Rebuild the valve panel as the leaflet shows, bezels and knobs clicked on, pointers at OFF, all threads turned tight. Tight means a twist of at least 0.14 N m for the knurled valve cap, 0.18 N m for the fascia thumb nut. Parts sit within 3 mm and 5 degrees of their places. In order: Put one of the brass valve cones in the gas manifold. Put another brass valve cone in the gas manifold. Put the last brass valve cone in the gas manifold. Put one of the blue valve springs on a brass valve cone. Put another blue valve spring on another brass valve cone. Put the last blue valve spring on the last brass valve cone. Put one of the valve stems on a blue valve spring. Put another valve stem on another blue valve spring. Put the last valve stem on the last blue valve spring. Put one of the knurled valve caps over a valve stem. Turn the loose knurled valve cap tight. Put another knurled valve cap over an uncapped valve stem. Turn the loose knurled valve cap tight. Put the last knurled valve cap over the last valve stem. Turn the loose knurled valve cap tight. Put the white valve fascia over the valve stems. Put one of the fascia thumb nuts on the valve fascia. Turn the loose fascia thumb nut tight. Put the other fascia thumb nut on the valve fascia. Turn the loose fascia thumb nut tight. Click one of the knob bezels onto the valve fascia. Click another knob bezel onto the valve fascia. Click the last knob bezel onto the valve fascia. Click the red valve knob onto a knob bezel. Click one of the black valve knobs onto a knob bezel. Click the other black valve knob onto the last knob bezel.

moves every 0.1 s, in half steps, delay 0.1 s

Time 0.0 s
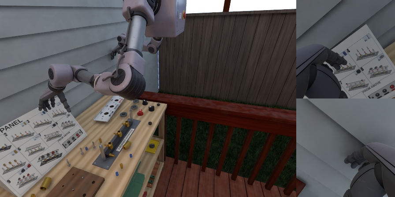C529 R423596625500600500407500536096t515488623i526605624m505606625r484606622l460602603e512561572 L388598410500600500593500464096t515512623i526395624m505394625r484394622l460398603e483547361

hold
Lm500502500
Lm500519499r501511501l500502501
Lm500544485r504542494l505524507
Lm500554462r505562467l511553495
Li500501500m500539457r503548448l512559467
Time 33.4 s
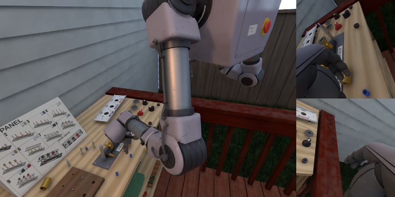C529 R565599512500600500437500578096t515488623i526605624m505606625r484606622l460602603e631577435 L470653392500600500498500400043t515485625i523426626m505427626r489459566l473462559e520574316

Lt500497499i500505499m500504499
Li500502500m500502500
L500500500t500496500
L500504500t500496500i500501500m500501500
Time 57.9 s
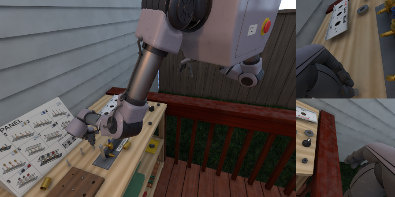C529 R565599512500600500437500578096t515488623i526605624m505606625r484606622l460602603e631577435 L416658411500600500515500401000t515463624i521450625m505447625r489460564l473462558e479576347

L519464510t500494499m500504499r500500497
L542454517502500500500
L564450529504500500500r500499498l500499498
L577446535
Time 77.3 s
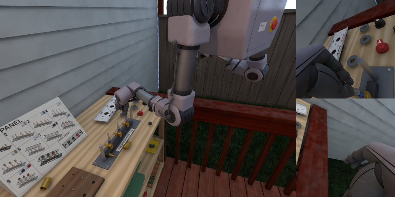C529 R581599527500600500437500578096t515488623i526605624m505606625r484606622l460602603e647577451 L460637451498600505532506405000t515463625i521445627m505451626r488459560l473461554e526583371

Lt500501500m500499500
L500498500t500501500i500499500m500498500
L500496500t500504500i500495499m500494500
L500492500t500507500i501491499m500486500r500501503l500501502
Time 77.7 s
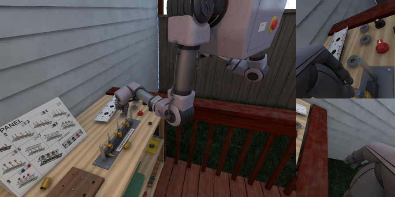C529 R581599527500600500437500578096t515488623i526605624m505606625r484606622l460602603e647577451 L460637451498600505532506405004t514465625i521443626m505448625r488459560l473461554e526583371

L500478500t500508500i501492499r500501504l500501504
L500464500t500504499i500496499r500501504
L500458500t501500499m500498500r500500503l500500503
L500460500r500500502
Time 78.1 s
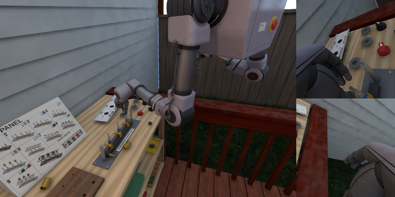C529 R581599527500600500437500578096t515488623i526605624m505606625r484606622l460602603e647577451 L460631451498600505532506405020t515471624i522436625m505436625r489460565l473462559e527583371

L500474500t500499500
hold
hold
hold
Lt500501500i500498501m500501500
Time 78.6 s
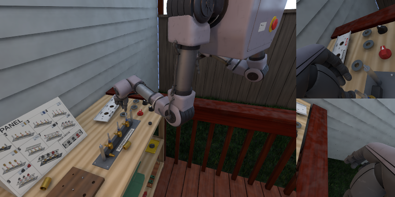C529 R581599527500600500437500578096t515488623i526605624m505606625r484606622l460602603e647577451 L460628451498600505532506405019t515470624i522436625m505436625r489460566l473462559e527583371

Lt500510502i501488503m500508494
Lt500525502i503474503m500518477
Lt500535499i503467499m500517462
Lt500531497i502473497m500508462
Lm500503477
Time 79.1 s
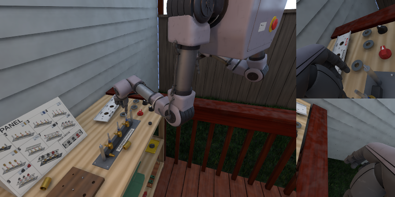C529 R581599527500600500437500578096t515488623i526605624m505606625r484606622l460602603e647577451 L460628451498600505532506405046t515493626i524410628m505455600r489460566l473462559e527583371

hold
Lm500500495
hold
L500486498500498498500t501497501i500504501
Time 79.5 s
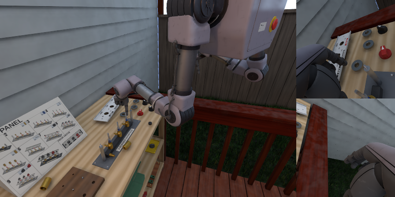C529 R581599527500600500437500578096t515488623i526605624m505606625r484606622l460602603e647577451 L460628451498600505532506405070t515512623i526396625m505457575r489460566l473462559e527583371

L500460496500492496500t500494501i499507500
L499460472501482492500t500491501i499509500
L502488431504470483500t500490500i499508499
L506520395504462479500t500490500i499508500
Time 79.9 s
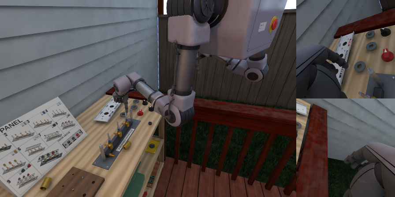C529 R581599527500600500437500578096t515488623i526605624m505606625r484606622l460602603e647577451 L460622447502600506540505409057t515504624i525406626m505456574r489460566l473462559e526583364

L506532382505458477500t500490500i499509500
L507532388508458479500t500490500i499510500
L507532386510460479500t500499500i500500499
L507540386512458480500t500494500i500504500m500500498r500500499l500500499
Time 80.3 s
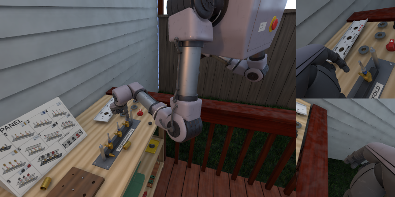C529 R581599527500600500437500578096t515488623i526605624m505606625r484606622l460602603e647577451 L462627424514598513565500424039t515491624i524418626m505456574r489460566l473462559e525576336

L506556395514454480500t499500500i500502500m500501500r500500501l500500501
L505578419516452480500t500497500i500505500r500500501l500500501
L502598449516454480500t500497500m500500501
L501598478514460484500
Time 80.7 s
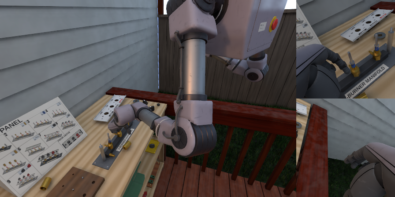C529 R581599527500600500437500578096t515488623i526605624m505606625r484606622l460602603e647577451 L463640405522593529585496448036t515490624i523420626m505457574r489460566l473462560e528570324

L501586492511468491500t500501500l500500499
L502556498507480495500t500497500i499505500m500500499r500500499l500500498
L502526500t500500499i500500501m500500499r500500499l500500499
Lt500498500i500501500
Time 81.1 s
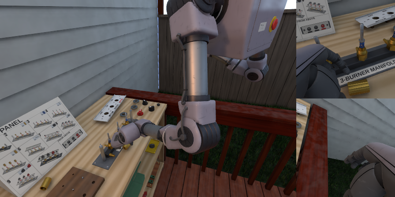C529 R581599527500600500437500578096t515488623i526605624m505606625r484606622l460602603e647577451 L464655404522589540594493465032t515487624i523424626m505456574r489460566l473462559e531573330

L500500500i500498500m500500501r500500501l500500501
Lr500500501
L493502505500502500500t500497500i500504500
L482508514500506500500t500495500
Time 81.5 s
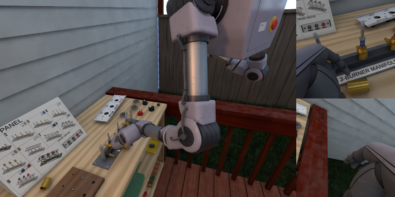C529 R581599527500600500437500578096t515488623i526605624m505606625r484606622l460602603e647577451 L463656404522589540593493465031t515485624i523423626m505456574r489460566l473462560e531574330

L478508517500508500500m500500499r500500499l500500499
L487504510t500499500m500500499r500500499l500501500
Li500501500l500500501
Lt500499500i500500499m500500501r500500501l500500501
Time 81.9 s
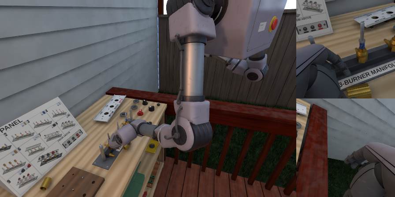C529 R581599527500600500437500578096t515488623i526605624m505606625r484606622l460602603e647577451 L460657406523589539592493462026t515482624i523427626m505456574r489460565l473463560e528575332

Li500499500r500500501
L500508500i500499500
L500520500
L500530500
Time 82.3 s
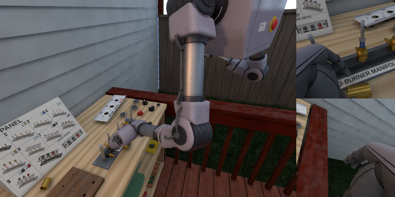C529 R581599527500600500437500578096t515488623i526605624m505606625r484606622l460602603e647577451 L460659406523589539592493462025t515481624i523426625m505456575r489460566l473463560e528575333

L500530500
L500528500
L500526500
L500520500
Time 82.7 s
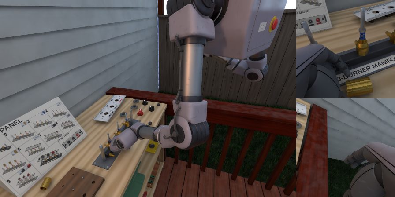C529 R581599527500600500437500578096t515488623i526605624m505606625r484606622l460602603e647577451 L460665406523589539592493462025t515481624i523426625m505456575r489460566l473463560e527577337

L500510500
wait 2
Lt500498500i500501500
Lt500495500i500504500
Lt500495500
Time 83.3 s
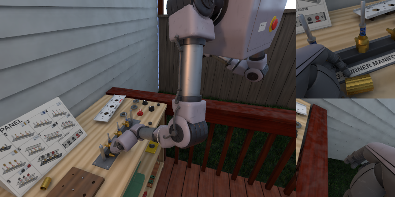C529 R581599527500600500437500578096t515488623i526605624m505606625r484606622l460602603e647577451 L460666406523589539592493462022t515479624i523428625m505456575r489460566l473463560e527577338

Lt500495500i500504500
Lt500496500i500504500
Lt500496500i500504500
Lt500496500i500505500
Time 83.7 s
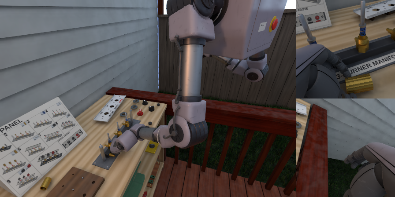C529 R581599527500600500437500578096t515488623i526605624m505606625r484606622l460602603e647577451 L460666406523589539592493462015t515474625i522432626m505456575r489460566l473463560e527577338

Lt500498499i500502499m500500499l500500499
Lt501494498i500506498m500500498r500500498l500500498
Lt501489497i499510497m500500497r500500497l500500497
L500498500i499511497m500500497r500500497
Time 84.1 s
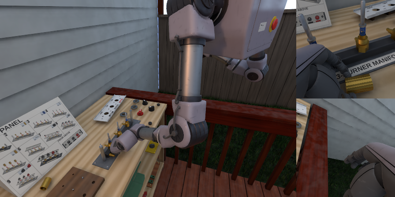C529 R581599527500600500437500578096t515488623i526605624m505606625r484606622l460602603e647577451 L461666406523589539592493462014t515473624i522433625m505456573r489460565l473463559e527577338

L500490500m500500497r500500497l500500497
L500480500t502490498m500500497r500500497
L500476500m500500497r500500497l500500498
L500476500m500500497r500500497l500500498
